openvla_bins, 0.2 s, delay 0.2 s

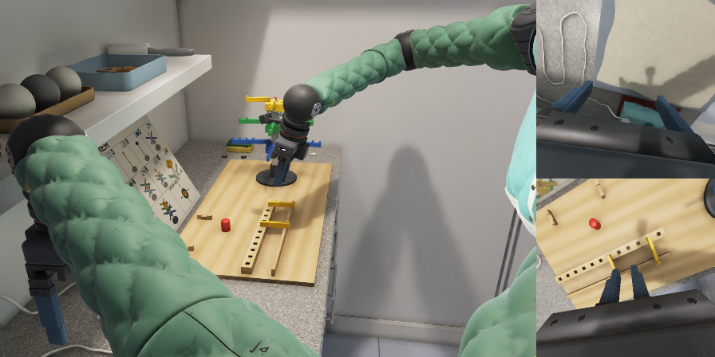R 30 1 1240, -23 85 47, 37 -38 85, 20. L -243 162 640, 2 92 40, -14 39 -91, 110. Base. Camera 642, -2 -92 -40

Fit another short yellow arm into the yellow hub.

129 146 126 127 117 124 46 128 128 128 128 128 128 255 128 128 128
